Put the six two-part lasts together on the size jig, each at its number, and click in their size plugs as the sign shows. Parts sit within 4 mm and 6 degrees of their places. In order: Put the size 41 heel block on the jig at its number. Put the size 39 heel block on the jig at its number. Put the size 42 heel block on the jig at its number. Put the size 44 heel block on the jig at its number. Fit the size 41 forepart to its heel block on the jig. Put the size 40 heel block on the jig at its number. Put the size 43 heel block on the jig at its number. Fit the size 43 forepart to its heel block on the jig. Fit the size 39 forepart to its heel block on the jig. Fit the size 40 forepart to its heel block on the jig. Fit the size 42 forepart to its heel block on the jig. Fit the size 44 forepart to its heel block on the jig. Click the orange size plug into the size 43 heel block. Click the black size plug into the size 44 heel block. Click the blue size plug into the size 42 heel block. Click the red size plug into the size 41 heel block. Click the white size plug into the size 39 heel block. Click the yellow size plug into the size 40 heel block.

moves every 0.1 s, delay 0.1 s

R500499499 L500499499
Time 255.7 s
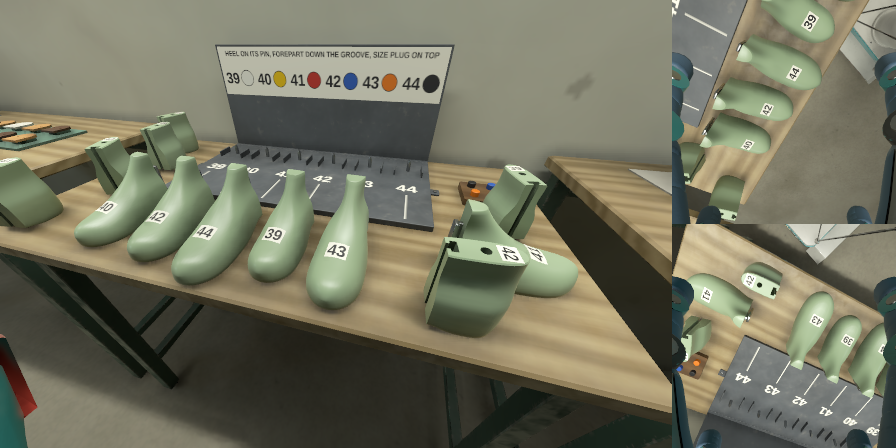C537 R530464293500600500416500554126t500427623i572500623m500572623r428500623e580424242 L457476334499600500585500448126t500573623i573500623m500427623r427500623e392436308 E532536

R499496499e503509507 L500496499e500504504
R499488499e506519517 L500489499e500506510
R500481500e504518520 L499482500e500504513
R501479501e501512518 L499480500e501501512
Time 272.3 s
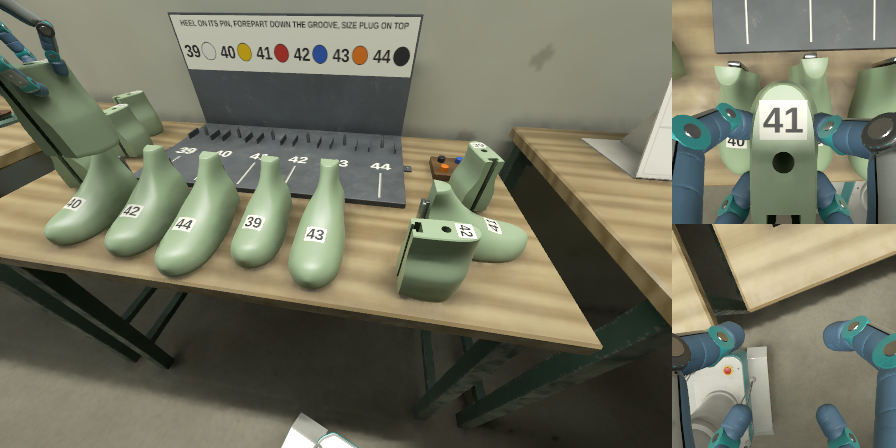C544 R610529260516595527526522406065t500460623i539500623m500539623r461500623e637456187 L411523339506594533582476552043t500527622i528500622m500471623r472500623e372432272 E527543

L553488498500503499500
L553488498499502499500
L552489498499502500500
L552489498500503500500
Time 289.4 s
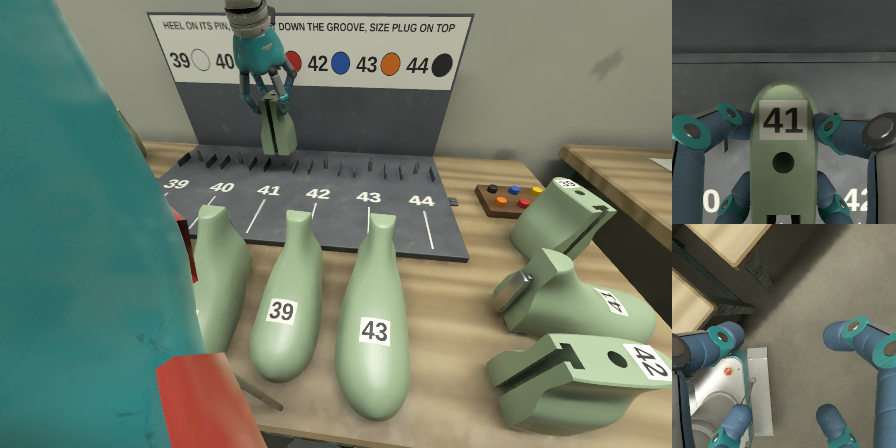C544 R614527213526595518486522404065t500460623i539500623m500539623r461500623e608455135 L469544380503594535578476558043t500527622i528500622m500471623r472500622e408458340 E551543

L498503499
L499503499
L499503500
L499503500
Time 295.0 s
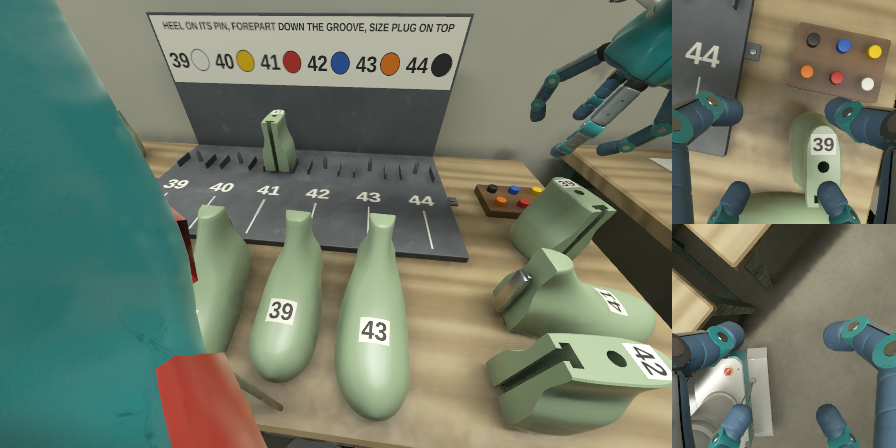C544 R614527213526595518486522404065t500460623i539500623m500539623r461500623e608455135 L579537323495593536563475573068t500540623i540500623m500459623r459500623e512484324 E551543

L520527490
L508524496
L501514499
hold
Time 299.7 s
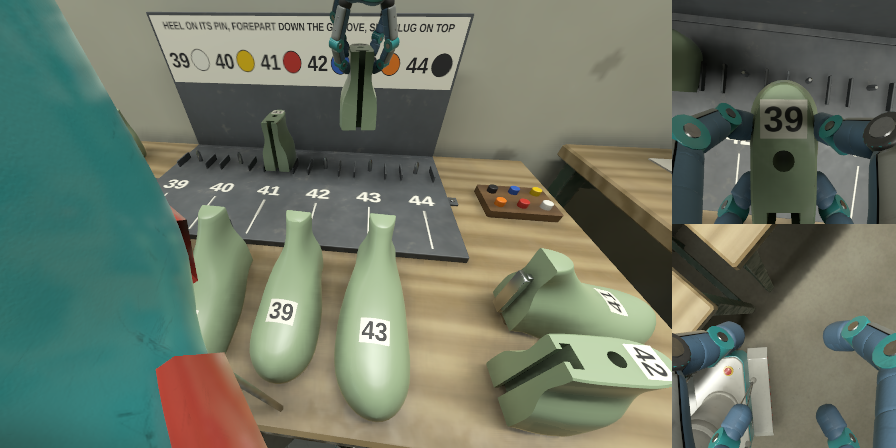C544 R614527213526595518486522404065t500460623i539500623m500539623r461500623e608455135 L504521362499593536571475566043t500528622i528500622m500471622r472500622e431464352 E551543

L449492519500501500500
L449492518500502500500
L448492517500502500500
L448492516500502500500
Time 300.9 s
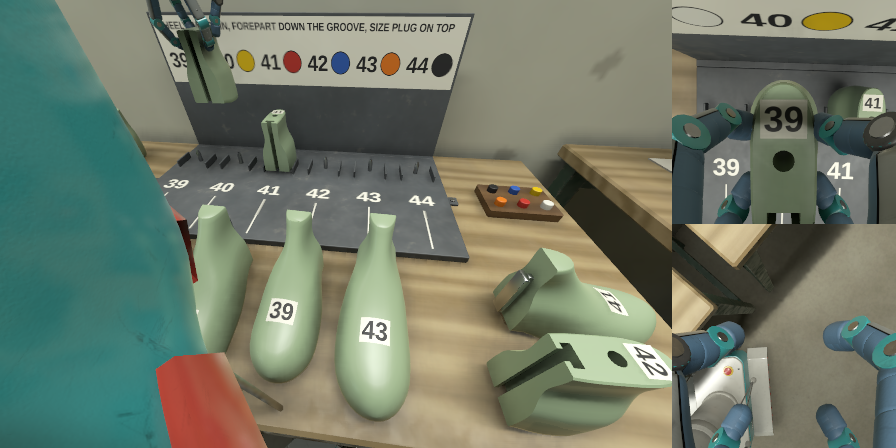C544 R614527213526595518486522404065t500460623i539500623m500539623r461500623e608455135 L433520383502594535576476560043t500528622i528500622m500471622r472500622e394434314 E551543

L457527507501501500500
L466537505
L477541503500501500500
L487537501
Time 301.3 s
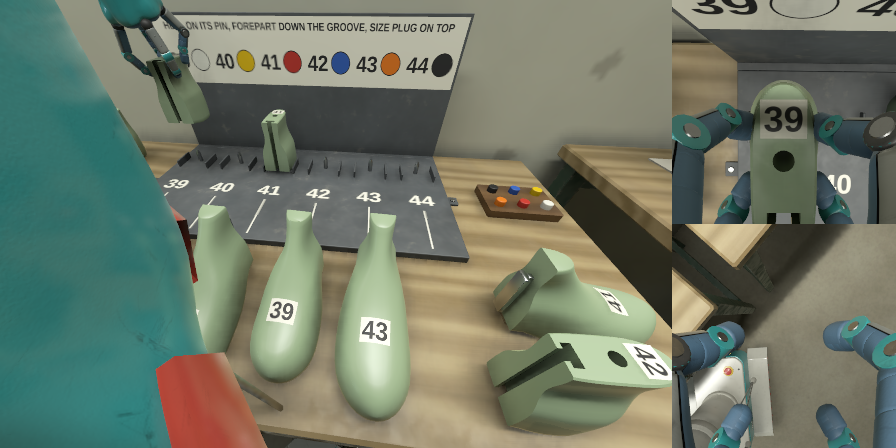C544 R614527213526595518486522404065t500460623i539500623m500539623r461500623e608455135 L419534385503593536577475559043t500528622i528500622m500471622r472500622e395437318 E551543

L495527500
L499514499
hold
hold
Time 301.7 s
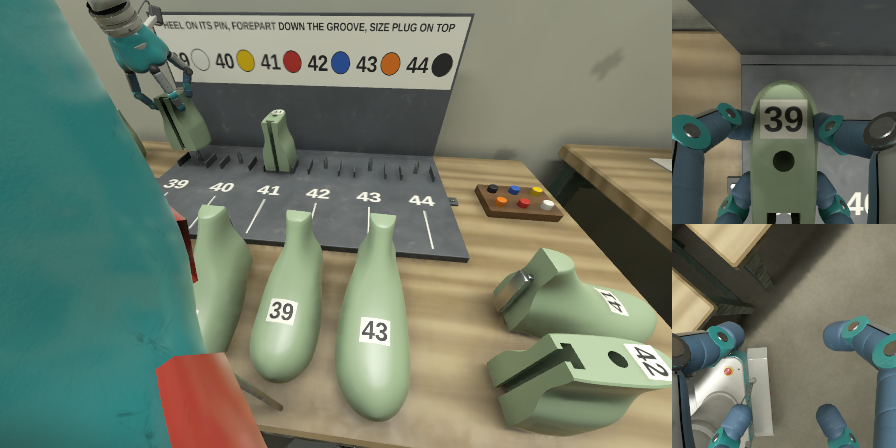C544 R614527213526595518486522404065t500460623i539500623m500539623r461500623e608455135 L417544385503593536577475559043t500528622i528500622m500471622r472500622e397440322 E551543

hold
hold
hold
L500499499500501500500
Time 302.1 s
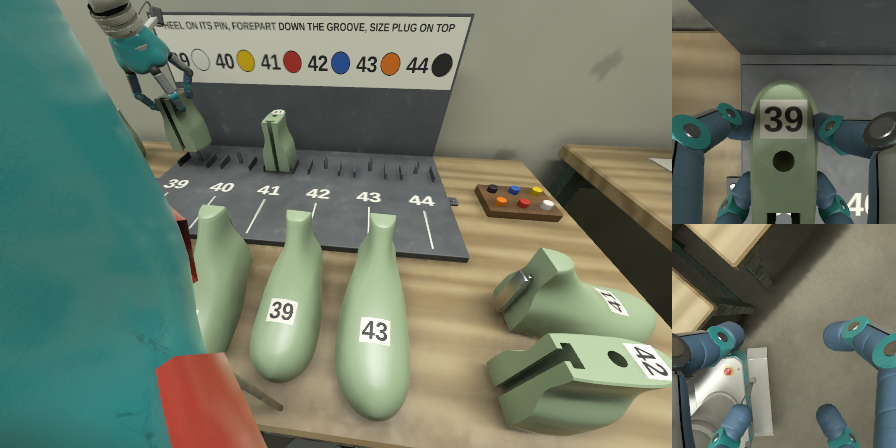C544 R614527213526595518486522404065t500460623i539500623m500539623r461500623e608455135 L417544385503593536577475559043t500528622i528500622m500471622r472500622e397440322 E551543

L500501498499501500500
L499502499
L499503499
L500503499
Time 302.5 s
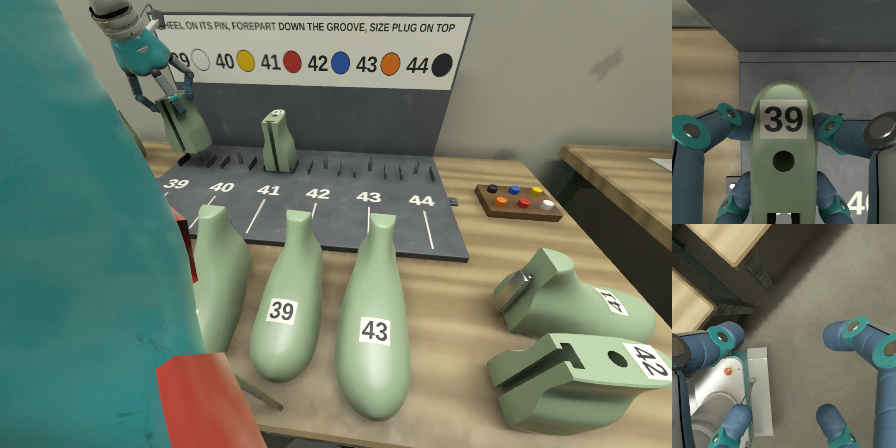C544 R614527213526595518486522404065t500460623i539500623m500539623r461500623e608455135 L416546385503594535577476558043t500528622i528500622m500471622r472500622e397441323 E551543

L500503499
L500503499
L500503499
L500503499
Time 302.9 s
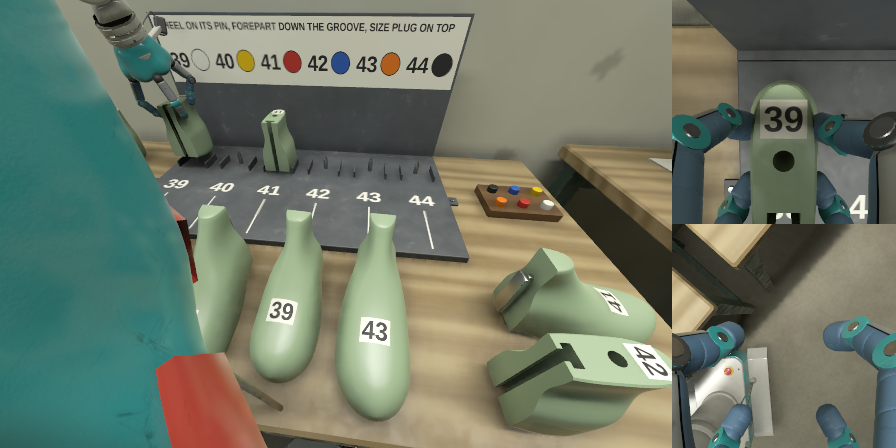C544 R614527213526595518486522404065t500460623i539500623m500539623r461500623e608455135 L417548385503594535578476558043t500528622i528500622m500471622r472500622e397442325 E551543

L499503499
L500503499
L500503500
L500503500
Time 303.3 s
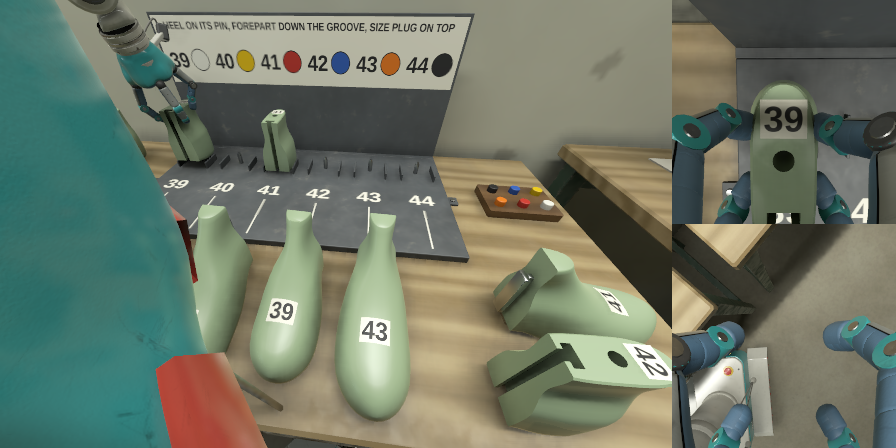C544 R614527213526595518486522404065t500460623i539500623m500539623r461500623e608455135 L417550385503594535578476558043t500528622i528500622m500471622r472500622e398443326 E551543

L500503499
L500503499
L499503500
L499501500
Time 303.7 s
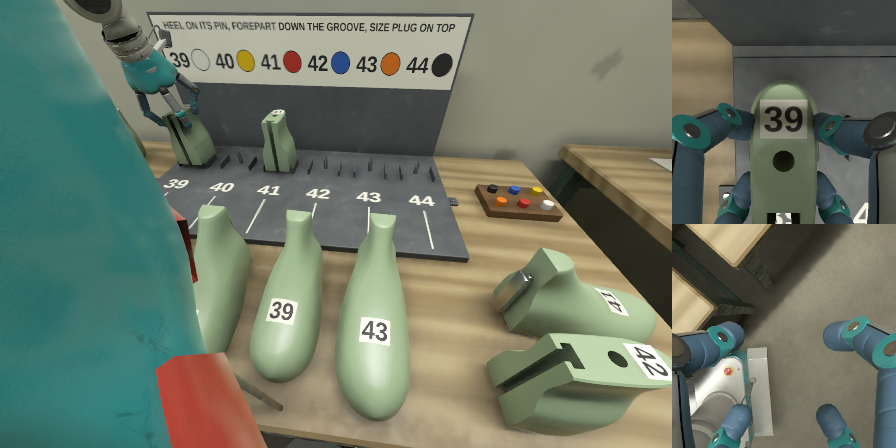C544 R614527213526595518486522404065t500460623i539500623m500539623r461500623e608455135 L417553385503594535578476558043t500528622i528500622m500471622r472500622e399444327 E551543

L500499499
hold
Lr538500477
hold
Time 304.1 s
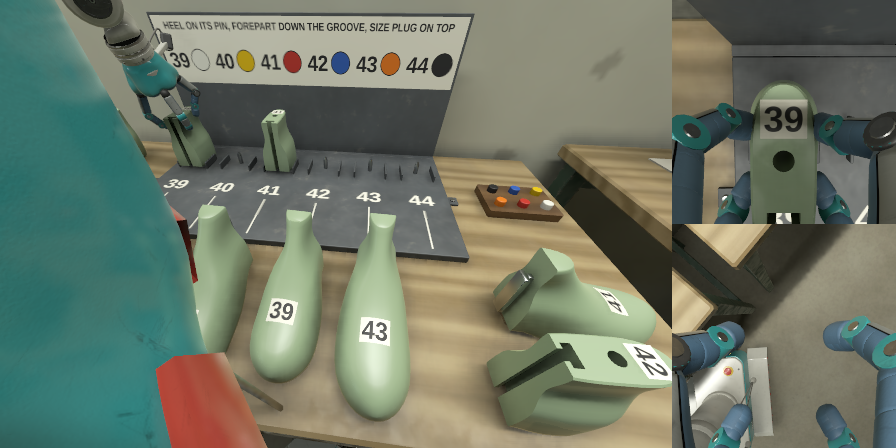C544 R614527213526595518486522404065t500460623i539500623m500539623r461500623e608455135 L417553385503594535578476558043t500528622i528500622m500471622r472500622e399445327 E551543

hold
L499499500t500479490i469500483m500532483r531500484
Lt500493497i488500496m500512496r511500496
Lt500501500i501500500m500499500r499500500
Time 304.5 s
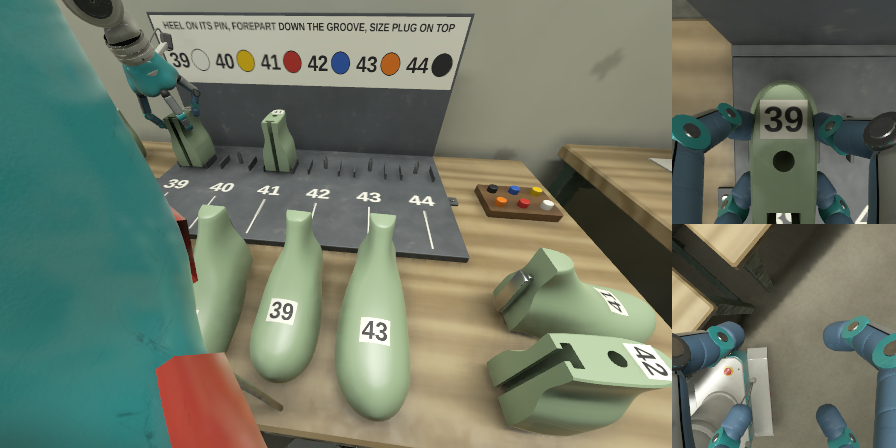C544 R614527213526595518486522404065t500460623i539500623m500539623r461500623e608455135 L417553385503594535578476558044t500529622i528500622m500471622r471500622e399445328 E551543

Lt500502500i502500500m500498500r498500500
Lt500502500i503500500m500497500r498500500
Lt500503500i503500500m500497500r497500500
Lt500509500i509500500m500491500r491500500
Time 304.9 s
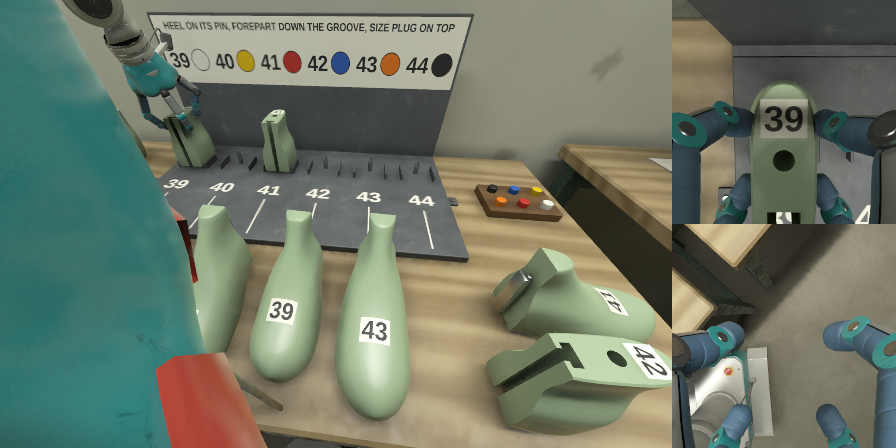C544 R614527213526595518486522404065t500460623i539500623m500539623r461500623e608455135 L417553385503594535578476558051t500532622i532500623m500467623r468500622e399445328 E551543

L500499499t500510500m500491500r490500500
Lt500507501m500494501r493500501
Lt500502501r497500501
L500497500i501500501r500500501
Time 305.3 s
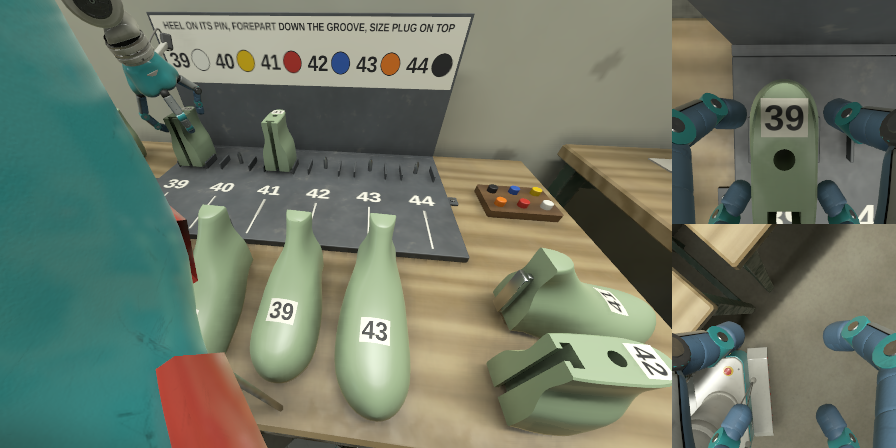C544 R614527213526595518486522404065t500460623i539500623m500539623r461500623e608455135 L417553385503594535578476558067t500541623i539500623m500460623r459500623e399445328 E551543

L500488500m500501500r501500500
L499476500
L499463500e490485479
L500454500t500501500i501500500m500499500r499500500
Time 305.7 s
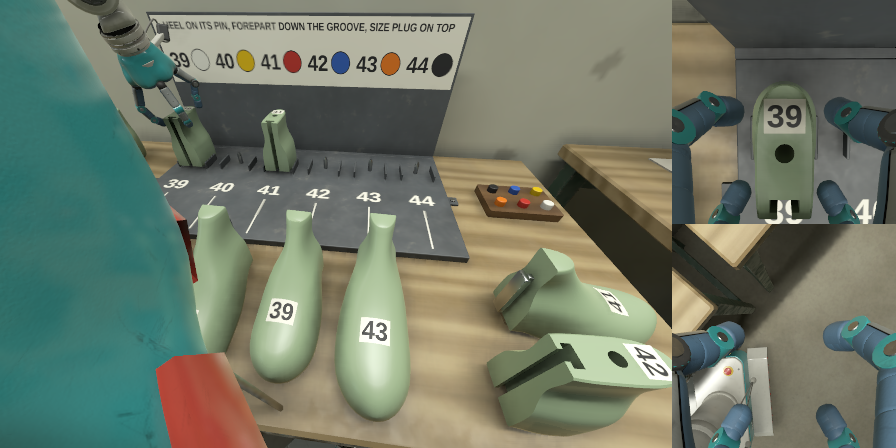C544 R614527213526595518486522404065t500460623i539500623m500539623r461500623e608455135 L416546385503594535578476558066t500540623i540500623m500460623r460500623e396440322 E551543

L500449500
L498449500
L493450501500501501500
L484455503500502501500
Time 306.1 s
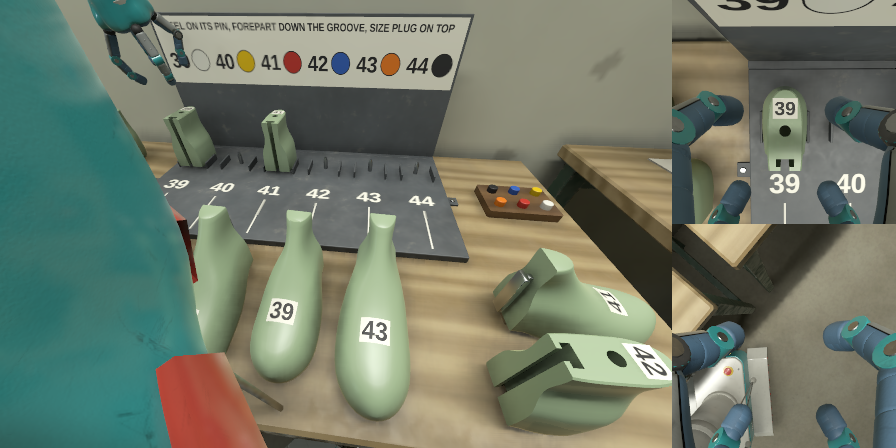C544 R614527213526595518486522404065t500460623i539500623m500539623r461500623e608455135 L416525385503594535578476558068t500541623i540500623m500459623r459500623e392433310 E551543

L470470506500504500500e489503482
L457486509500506499500e487511488
L451498510500507499500e489514495
L450504510500507500500e491516500
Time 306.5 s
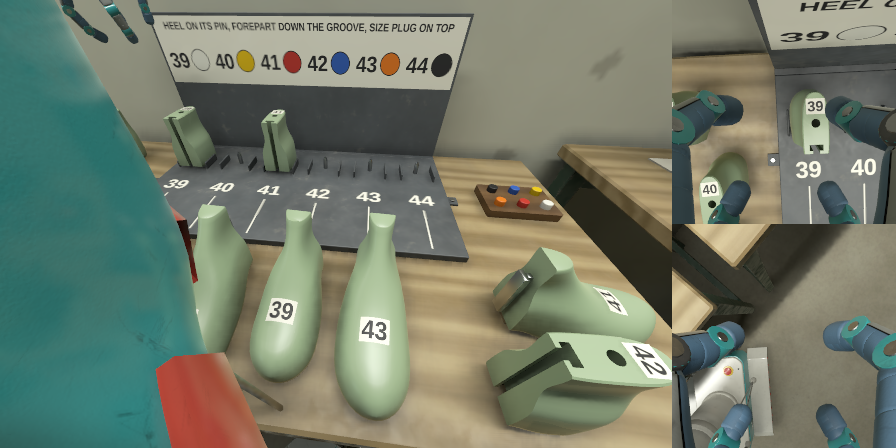C544 R614527213526595518486522404065t500460623i539500623m500539623r461500623e608455135 L402514388506594534581476553068t500541623i541500623m500459623r459500623e388436304 E551543

L449507510501507501500e492519504
L450508510501507501500e493521507
L452511510500506501500
L455517509500506500500
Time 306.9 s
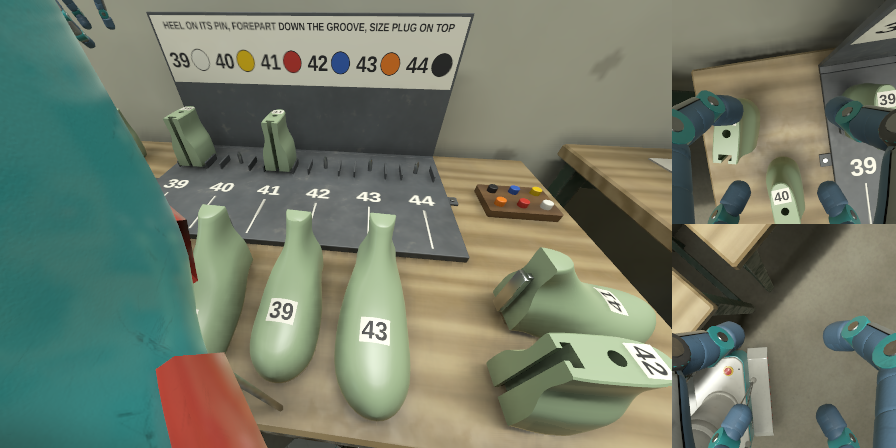C544 R614527213526595518486523404065t500460623i539500623m500539623r461500623e608455135 L377519393510594533587475543068t500541623i541500623m500459623r459500623e385445308 E551543

L463528507501505500500
L474535505501504501500
L486529503
L495519501
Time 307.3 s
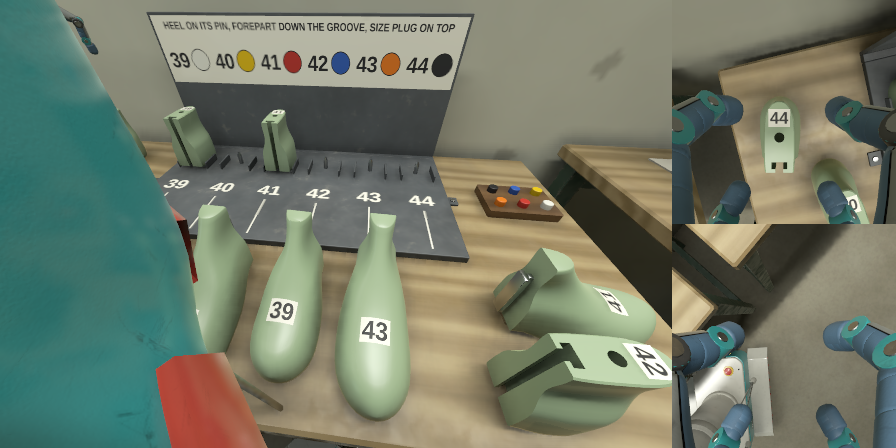C544 R614527213526595518486522404065t500460623i539500623m500539623r461500623e608455135 L366531395512593533589475538068t500541623i541500623m500459623r459500623e386455315 E551543

L499514499e499510502
L500512499e493521493
L499514500e491532488
L499516500e493533491
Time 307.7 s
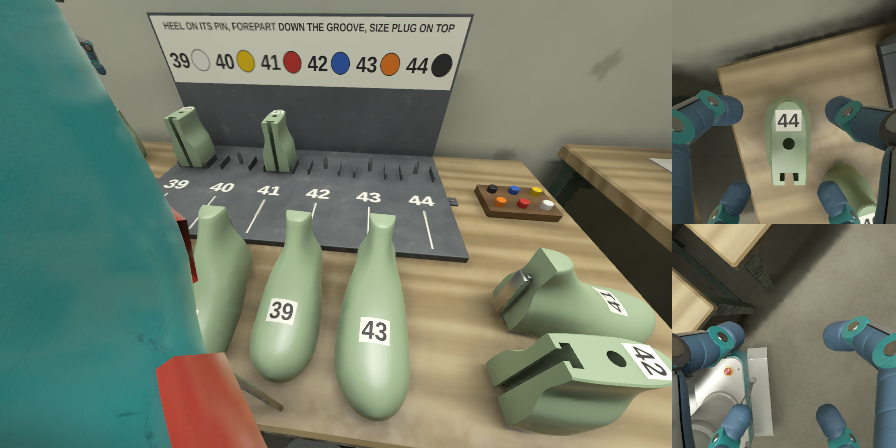C544 R614527213526595518486522404065t500460623i539500623m500539623r461500623e608455135 L365537395512594533589475538068t500541623i541500623m500459623r459500623e383464313 E551543

Re500499500 L499517500e497530495
L499520500e501531496
L500516500e502523497
L500506500
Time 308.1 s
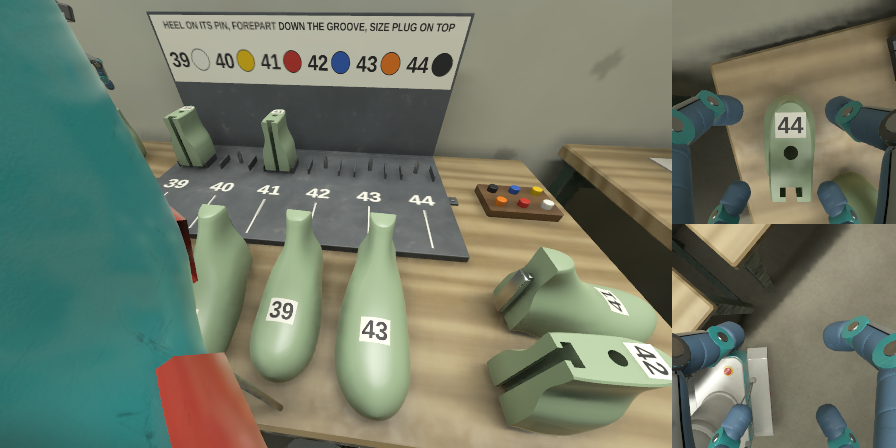C544 R614527213526595518486522404065t500460623i539500623m500539623r461500623e608455135 L365546395512594533589475538068t500541623i541500623m500459623r459500623e383477312 E551543

hold
hold
L500499500
hold
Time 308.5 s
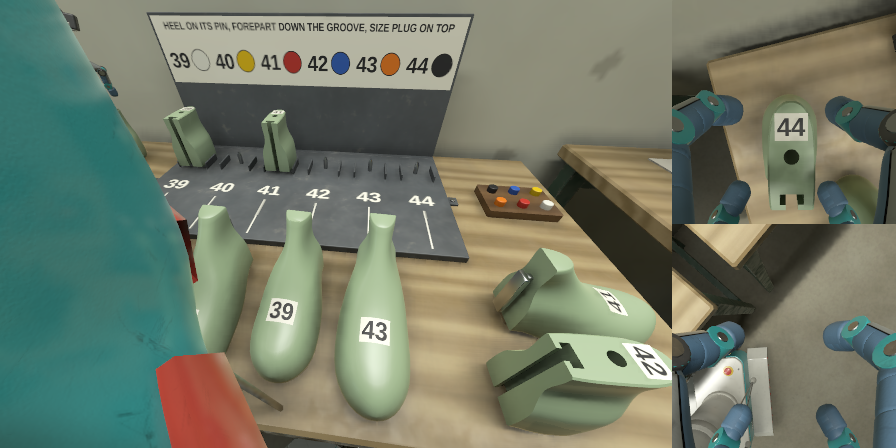C544 R614527213526595518486522404065t500460623i539500623m500539623r461500623e608455135 L365547395512594533589475538068t500541623i541500623m500459623r459500623e383477312 E551543

hold
L501499500
hold
hold
L500487499
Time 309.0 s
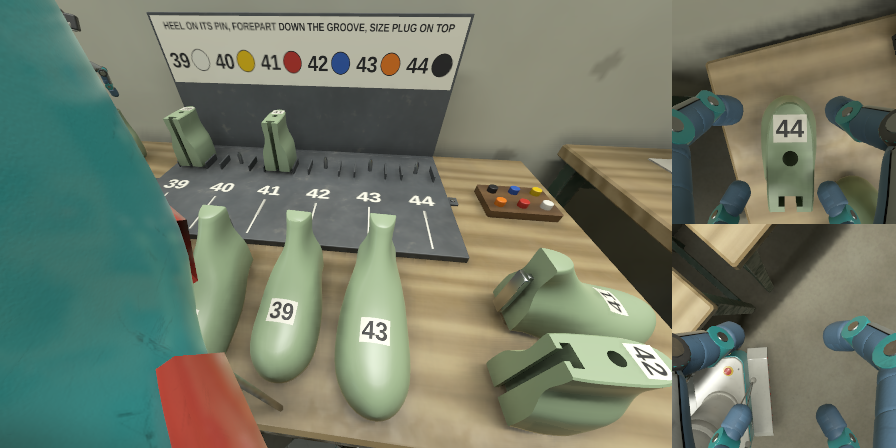C544 R614527213526595518486522404065t500460623i539500623m500539623r461500623e608455135 L366547395512594533589475538068t500541623i541500623m500459623r459500623e383477312 E551543

L502472499
L505459500500501500500
L509451500
L515449500500502500500
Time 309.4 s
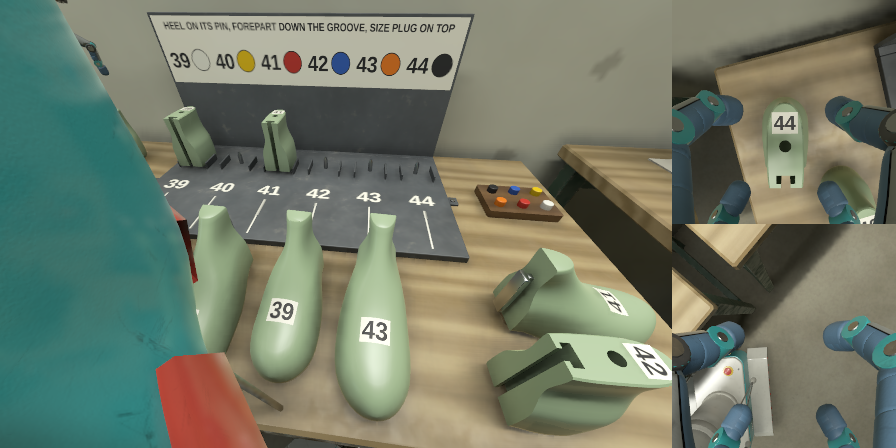C544 R614527213526595518486522404065t500460623i539500623m500539623r461500623e608455135 L368528395512594533590475537068t500541623i541500623m500459623r459500623e381467309 E551543

L522450500500503500500e497481493
L531455500500504499500
L537462499500505499500
L544470498500506500500
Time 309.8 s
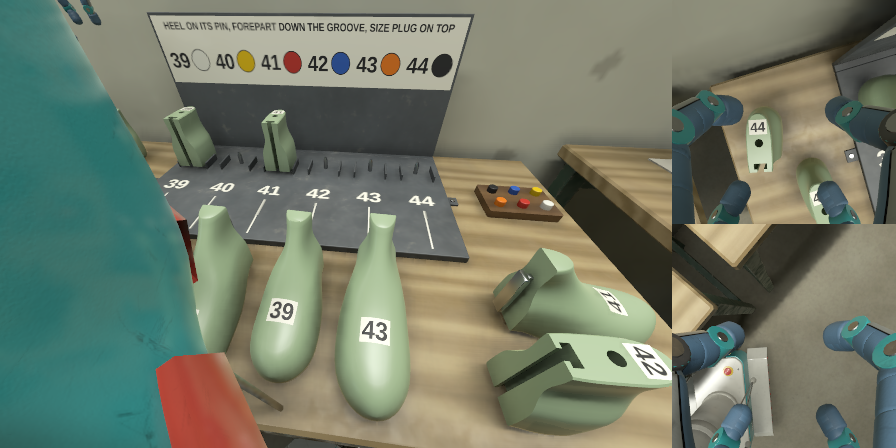C544 R614527213526595518486522404065t500460623i539500623m500539623r461500623e608455135 L381511395514593533591475532068t500541623i541500623m500459623r459500623e380459306 E551543

L549479498500507500500
L553488496500508500500
L553494495500508499500e502499504
L554498493500508499500e503499507
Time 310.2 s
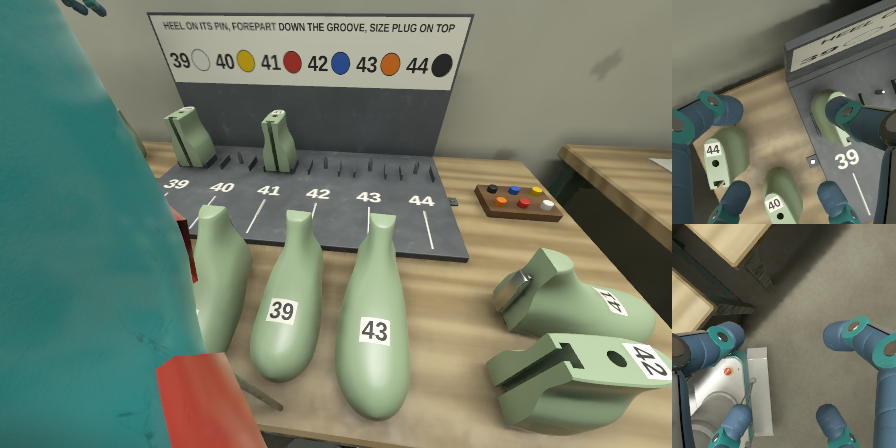C544 R614527213526595518486522404065t500460623i539500623m500539623r461500623e608455135 L403505394517593531595475522068t500541623i541500623m500459623r459500623e381456306 E551543

L554502492500508500500e504499509
L554503490500508500500
L554503489500508499500
L553503487499508499500
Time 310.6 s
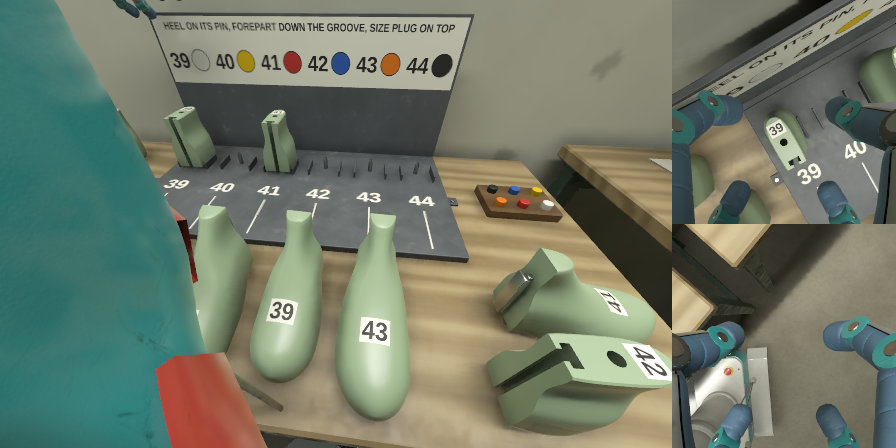C544 R614527213526595518486522404065t500460623i539500623m500539623r461500623e608455135 L428507390521593529596475510068t500541623i541500623m500459623r459500623e383455310 E551543

L551503485500508500500
L551503484500509500500e509498515
L551503482500509499500e511498517
L551503480500509499500e513496518
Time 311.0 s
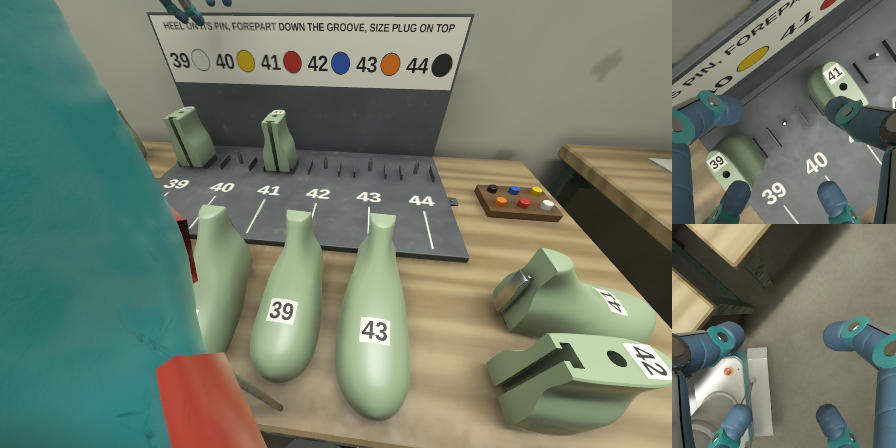C544 R614527213526595518486522404065t500460623i539500623m500539623r461500623e608455135 L453509382525593526597475496068t500541623i541500623m500459623r459500623e388453318 E551543

L550504477500509500500e515496520
L549503476500509500500e517496521
L548503475499508499500
L546504473499508499500
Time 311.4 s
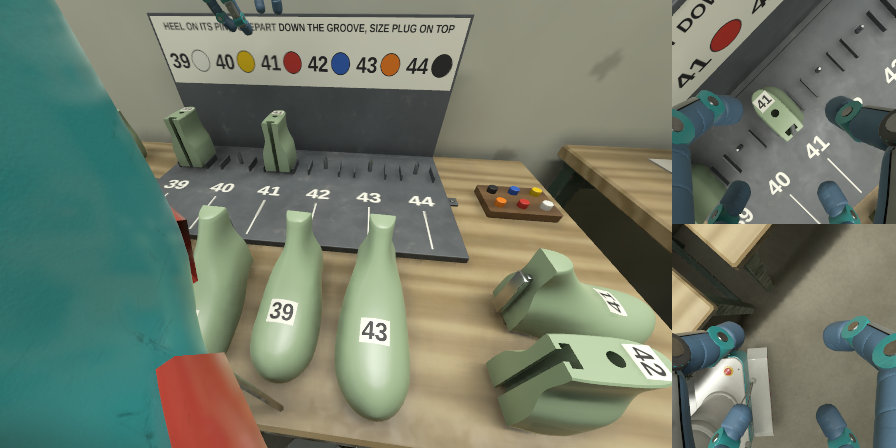C544 R614527213526595518486522404065t500460623i539500623m500539623r461500623e608455135 L473511373528593522596475485068t500541623i541500623m500459623r459500623e395451327 E551543

L542503472500508500500
L525501482500505500500
L508499494
hold
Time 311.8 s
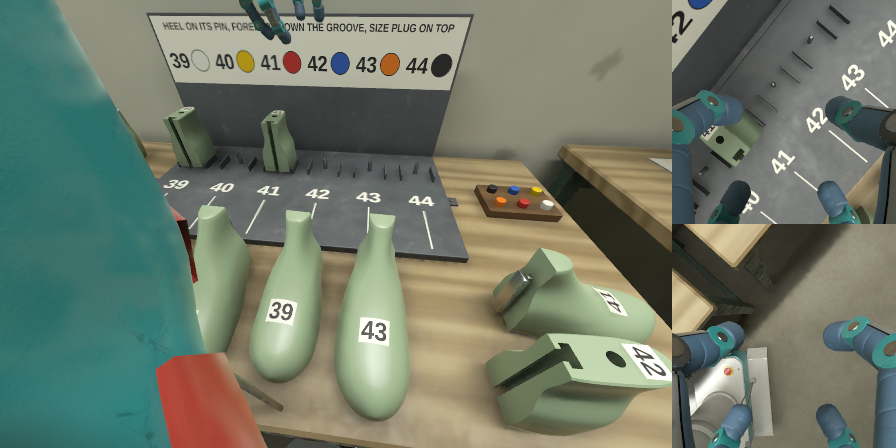C544 R614527213526595518486522404065t500460623i539500623m500539623r461500623e608455135 L485512365529594520594475478068t500541623i541500623m500459623r459500623e402449333 E551543

hold
L499499500
hold
L509500492500503500500
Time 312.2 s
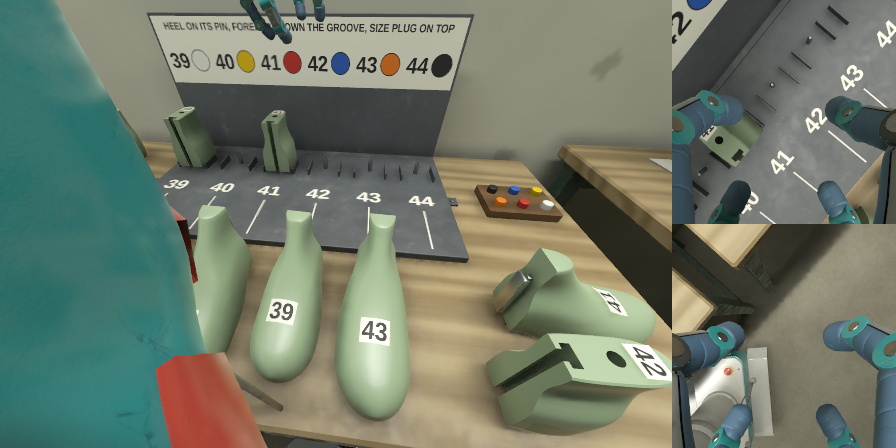C544 R614527213526595518486522404065t500460623i539500623m500539623r461500623e608455135 L485512365529593520594475478068t500541623i541500623m500459623r459500623e402449332 E551543

L527502479500506500500
L540503469500508500500
L542503465500509500500
L540503463500509500500
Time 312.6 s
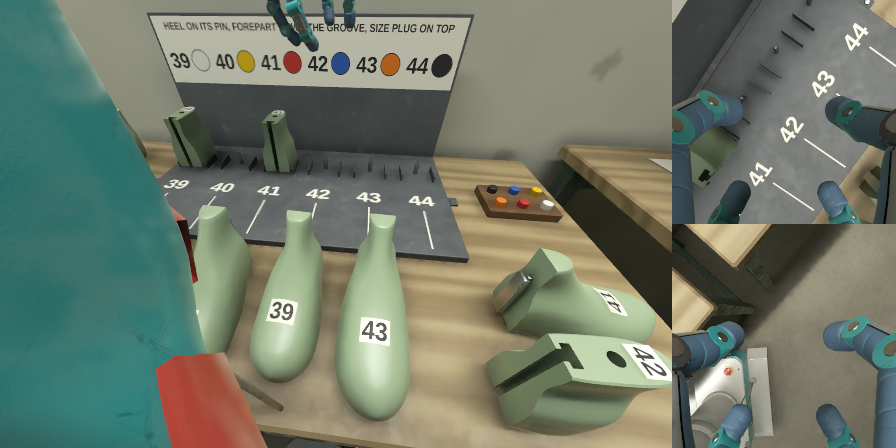C544 R614527213526595518486522404065t500460623i539500623m500539623r461500623e608455135 L500514354531594516591475467068t500541623i541500623m500459623r459500623e413447340 E551543

L538503461500508499500e541493518
L537503459500508500500
L535503459500509500500
L534504458500509500500
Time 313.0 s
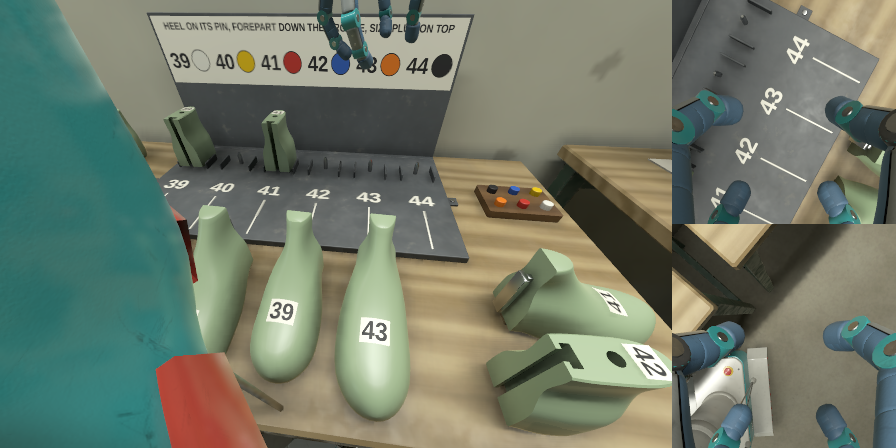C544 R614527213526595518486522404065t500460623i539500623m500539623r461500623e608455135 L519516334533594512585475454068t500541623i541500623m500459623r459500623e432445348 E551543

L532503457500508499500e551495507
L531503455500508499500e552495503
L529503454500508500500e554497499
L528502454500508500500e554499496
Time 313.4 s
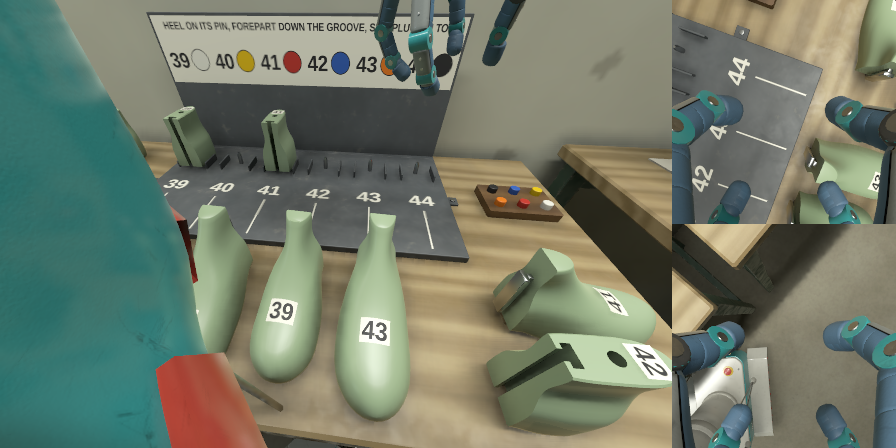C544 R614527213526595518486522404065t500460623i539500623m500539623r461500623e608455135 L531517317535593509580475445068t500541623i541500623m500459623r459500623e456442349 E551543

L527502453500508500500e555501492
L525504452500508500500e554502488
L524506451500508499500e553502483
L522508451499508499500e551505479
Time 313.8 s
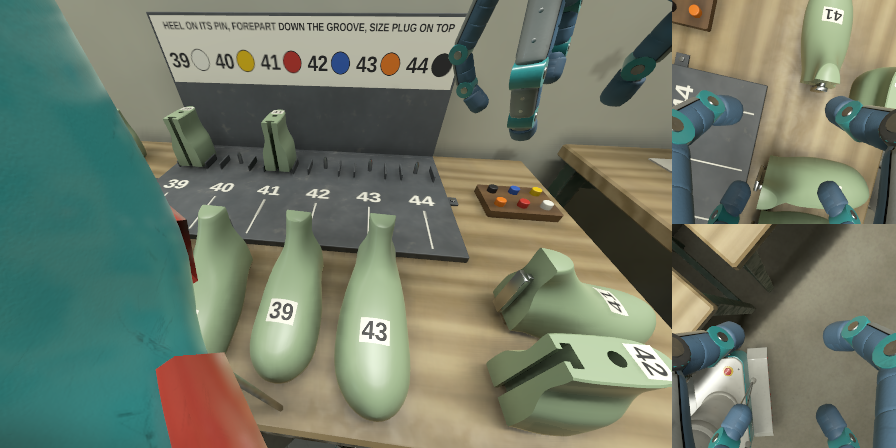C544 R614527213526595518486522404065t500460623i539500623m500539623r461500623e608455135 L543520296536593504572475436068t500541623i541500623m500459623r459500623e480443344 E551543

L521512452499507500500
L519518454500507500500
L517525456500507500500
L513532462500506500500
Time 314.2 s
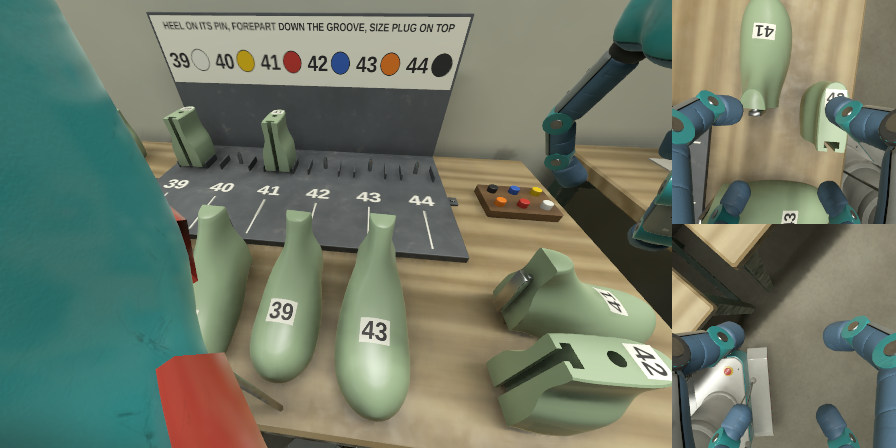C544 R614527213526595518486522404065t500460623i539500623m500539623r461500623e608455135 L552528275536593500565475428068t500541623i541500623m500459623r459500623e501450333 E551543

L509540470500504499500e531532479
L506540481500502499500e522530484
L503534491e512525492
L500523497
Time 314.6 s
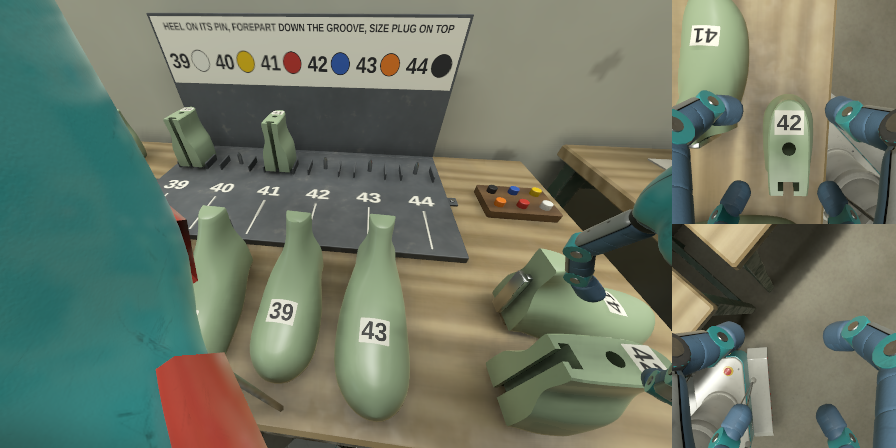C544 R614528213526595518486522404065t500460623i539500623m500539623r461500623e608455135 L556547266536593499562475426068t500541623i541500623m500459623r459500623e512463326 E551543

hold
hold
hold
hold
hold
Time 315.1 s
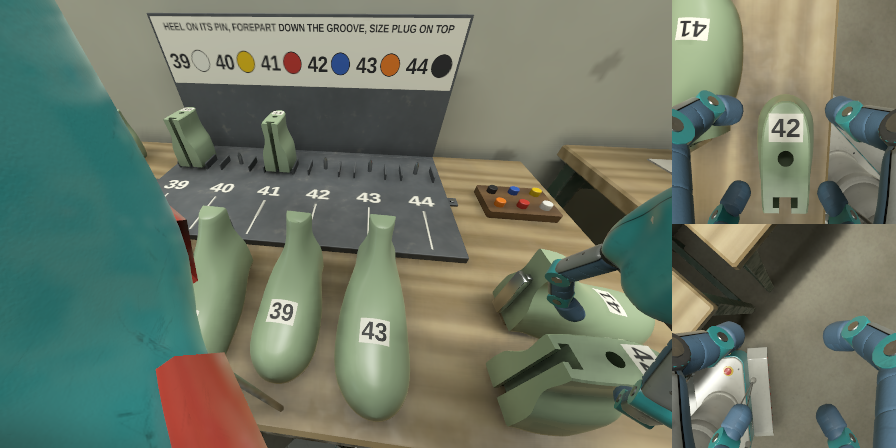C544 R614528213526595518486522404065t500460623i539500623m500539623r461500623e608455135 L556548266536593499562475426068t500541623i541500623m500459623r459500623e512465326 E551543

hold
hold
L494503499499501500500
L490509499t500496500i496500500m500505500r504500500
L492515500500501500500t500488500i488500500m500512500r512500500
